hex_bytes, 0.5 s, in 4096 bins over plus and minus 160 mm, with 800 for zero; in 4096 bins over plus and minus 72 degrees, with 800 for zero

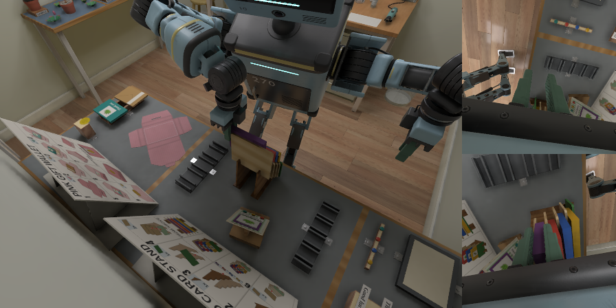R -19 561 508, 0 100 0, 58 0 82, 16. L 403 485 369, 0 100 0, -58 0 -81, 22. Base. Camera 785, -2 79 61, 100 3 0

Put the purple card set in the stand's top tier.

8097FF89A800800800E1E800800800800800800CC5800800800
